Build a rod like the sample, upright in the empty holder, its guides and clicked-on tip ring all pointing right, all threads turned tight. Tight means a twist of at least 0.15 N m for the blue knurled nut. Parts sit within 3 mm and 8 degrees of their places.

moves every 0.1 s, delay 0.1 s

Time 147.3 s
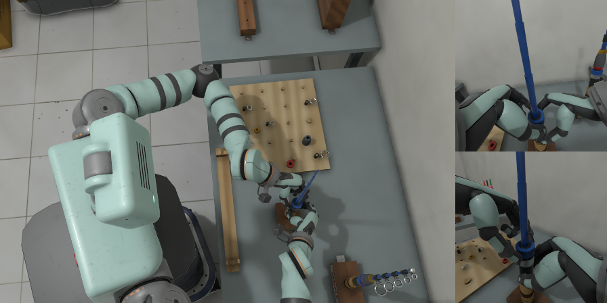C570 R544788317466571562588500548019t512522604i517555605m504555605e525745206 L543775318531581451415499447016t513481605i513440605m505464562e481756393

L499499500501488500500t500498499i500502499e503511483
Rt502511498i500494499 L499499501501497500500t501494498i501506498m500500499e497513491
L500499501501506500500t501490497i501510497m500500497e495506503
L500499501500516500500t501489498
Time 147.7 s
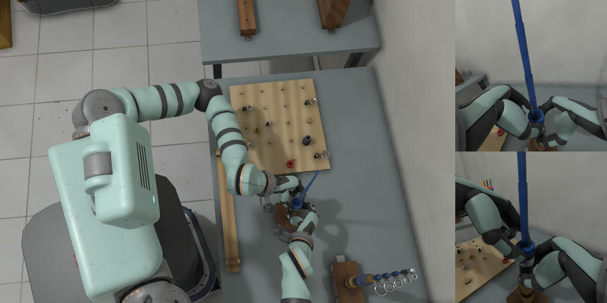C570 R544787317466571562588500548019t513523604i517555605m504555605e525745207 L543775318536582455423500437014t513480604i513442605m505464562e481760389

L500499502500524500500m500500497
L501499502500532500500t501490498m500500497
L501499501500538500500
L502499501500542500500m500500497
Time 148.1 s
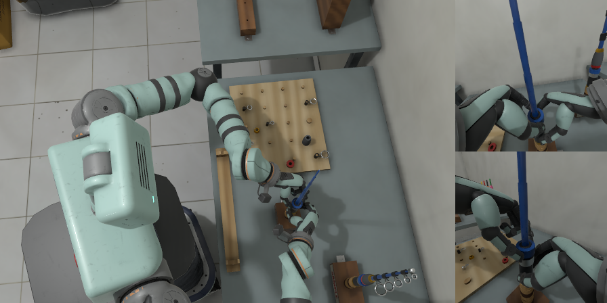C570 R544787317466571562588500548019t514523604i518555605m504555605e525745206 L543776318516582445404500472013t513479604i513442605m505464558e477755400

L502499501500545501500
L503499501499546500500
L504499500499546500500m500500498e514498481
L502498498499544500500
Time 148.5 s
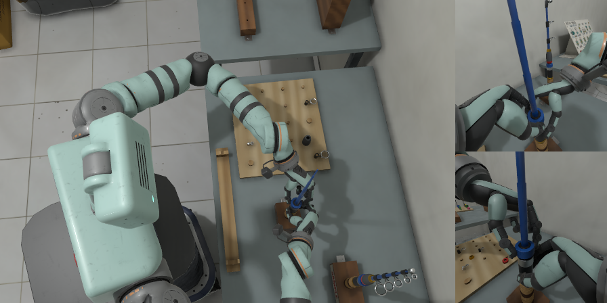C570 R544788317466571562588500548019t514522605i518555605m504554605e525745206 L543776318478583448407499537013t514479604i513442605m505464555e480749400

Rt499511497 L500498497498541500500
L500498497499535500500t499490498m500499498
L499498498500528500500t499493499i501507499m500499499
R499498500 L498498499500520500500t500498500i500503500m500500501
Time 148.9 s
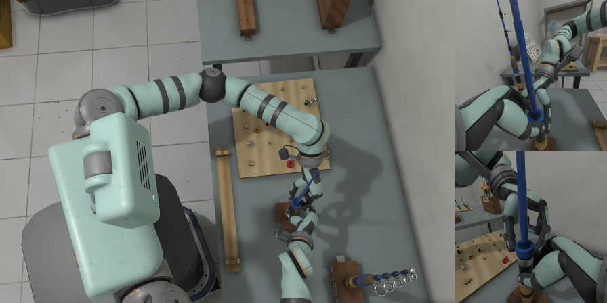C570 R544788317466571562588500548019t514523605i518555605m504554605e525745206 L544776318453582467443500582013t513479604i513442605m505463553e489747384

L498498500500512499500t501500500i500499500m500501501
L498498500500502499500t501501500i500499500
L498499501500493500500t501502500i501498500
L498499502500483500500t500503500i500498500
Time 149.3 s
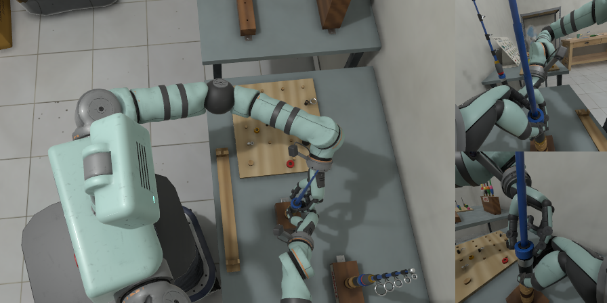C570 R544787317466571562588500548019t513522605i518555605m504554605e525745206 L543776318449582473453501588015t513480605i512440605m505464554e489746382

L497498502500476500500
L497498503500469500500m500500501
L497499503501462500500t500502500m500500504
L496500502501458500500m500500505
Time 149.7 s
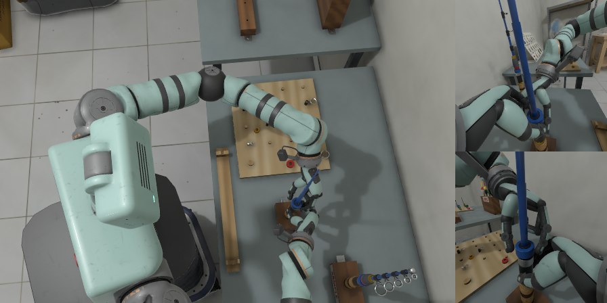C570 R544787317466571562588500548019t513523604i518555605m504555605e525745206 L544776318464582456422499562019t514482605i512438605m505464554e481749397

L495499501500455500500t499501500m500500505e485494525
L494498500499455500500t499501500m500500505e491503511
L495498500499455499500i500499500
L497498499499456499500
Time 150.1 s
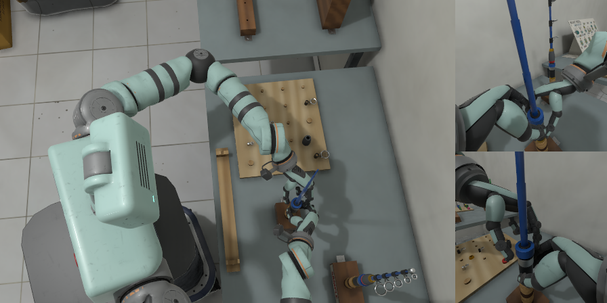C570 R544787317466571562588500548019t513523604i518555605m504555605e525745206 L543776318499582443400499501020t513483605i512438605m505464561e477749403

L498497499500459499500t500496500i501503500
L498498499500465500500t500494500i500505500
L499498500501471500500i500505500
L499498500501479500500t500495500i500504500
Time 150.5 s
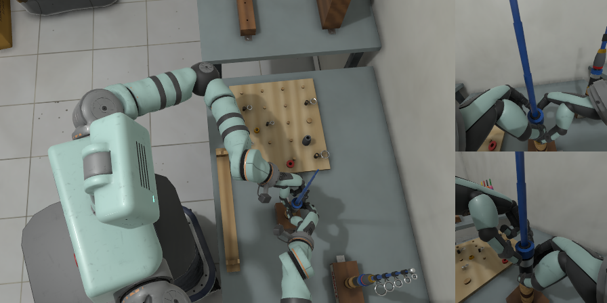C570 R544787317466571562588500548019t513523604i518555605m504555605e525745206 L543776318530582451415499447015t513480605i513440605m505464562e482754393

L499498500501488499500t500497499i500502499e503511484
L499499500501498500500t501493498i501506499m500500499e497513493
L499499501500506500500t502490497i502509498m500500497e495506503
L500500502500515500500t502489498i502510498
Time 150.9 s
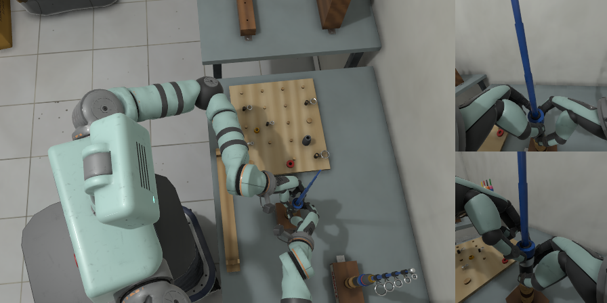C570 R544787317466571562588500548019t513523604i518555606m504555605e525745206 L543776318536582455423500437013t512479604i513441605m505464562e481758390

L500499502500524500500t501489498i501511498m500500497
L501499501500532500500m500500497
L501499501500538500500
L502499501500543501500m500500497
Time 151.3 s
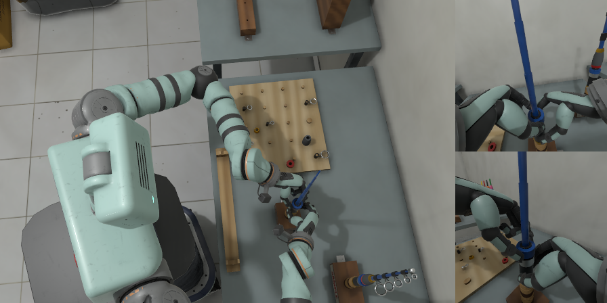C570 R544787317466571562588500548019t513523604i518555606m504555605e525745206 L543776318520582447407500464012t513478605i513442605m505464558e478755398

L502500501500546501500
L503499501499546500500
Rt501511497i500494498m499497499 L504499500499546500500t500490497m500500498e513500482
L503498498498544500500
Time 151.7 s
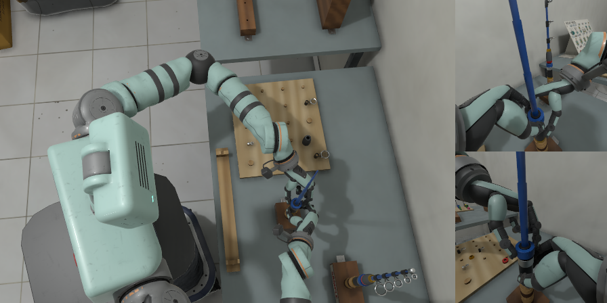C570 R544788317466571562588500548019t513523604i518555606m504555605e525745206 L543776318478583448407499537012t514478605i513442605m505464555e480748400

L501498497498541500500
L499498497499535499500
L498498498499529499500t500493498i501508498m500499499
L498498499500520500500t500498500i500503500m500499500
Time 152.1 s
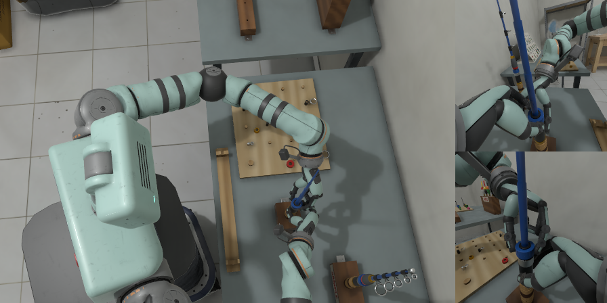C570 R544788317466571562588500548019t513522604i518555605m502554605e525745206 L544776318453582467443500582012t513478604i512442605m505464554e489746385

L499498500501512500500t500501500i500499500m500500501
Rm501498500 Lt500501500i500499500m500501501
L498499500500501500500t500502500i500498500
Lt500503500i500498500
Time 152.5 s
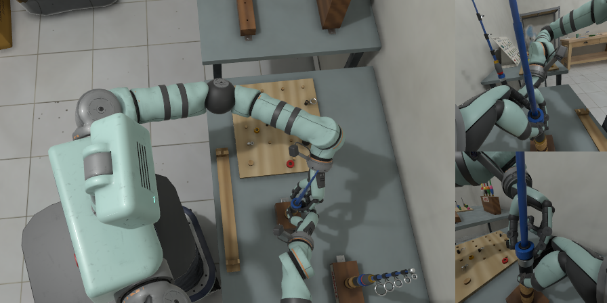C570 R544787317466571562588500548019t513522604i518555605m503555605e525745206 L544776318449582475456500590015t513479604i512440606m505464554e491745380

Lt501504500i501497500
hold
L498498501t500502500i500499500m500500504
L498498501500496500500m500500505
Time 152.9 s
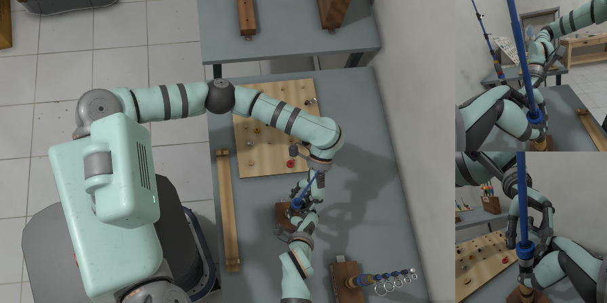C570 R544787317466571562588500548019t513523604i518555605m503555606e525745206 L543776318448582475456500590020t514483604i513437606m505464554e491745380

L498498501500491500500t499501500m500500505
L498499502500484500500m500499504
L497499503500476500500m500499503
L497499503500468500500
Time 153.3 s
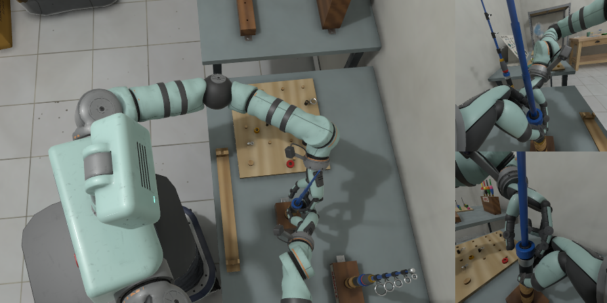C570 R544787317466571562588500548019t513523604i518555605m503555606e525745206 L543776318454582466440500580021t513484604i512437606m505464560e486747390

L497499503500463500500m500500502
L496499502500458500500
L495499501500455500500e486490525
L494498500500455500500e492500511
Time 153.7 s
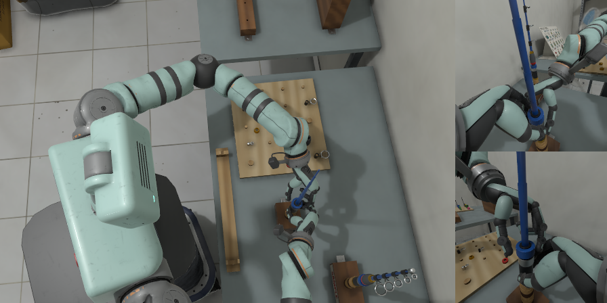C570 R544787317466571562588500548019t513523604i518555605m503555606e525745206 L543776318480583447406499533021t513484604i512437606m505464562e478745404

L495498499499455499500
L498497499499456499500
L499497499500459499500t500497500i500504500
L498498500501465499500t500495500i500506500
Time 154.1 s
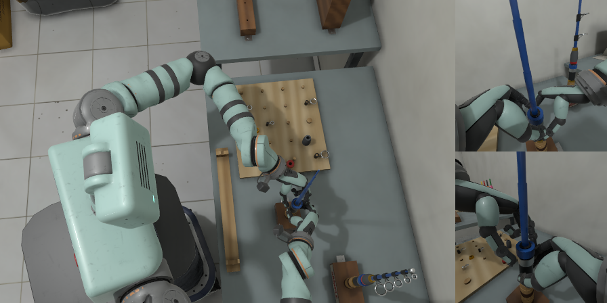C570 R544787317466571562588500548019t513523604i518555605m503555606e525745206 L543776318517582445405499469021t513484604i512437606m505464563e480750399

L498498500501471499500i500507500
L498498499501479500500t500496500i500506500
L499498499501488500500t500500499i500503499e504511483
L499499500500498500500t501496499i501506498m500500499e497513493
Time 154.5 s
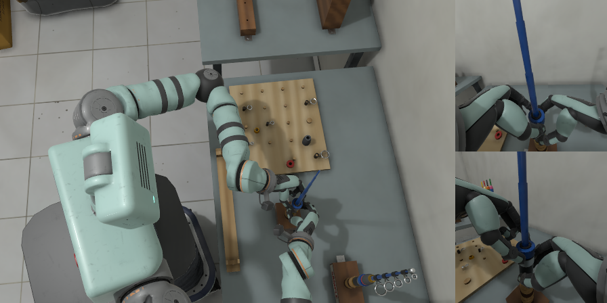C570 R544787317466571562588500548019t513523604i518555605m503555606e525745206 L543776318537582456423500436015t512480605i512442606m506464563e483755390

L499499501500506500500t502491498i502510497m500500497e494507504
L500499502500516500500t502488498i502511497
L501499502500524500500m500500497
L501499502500531500500m500500497
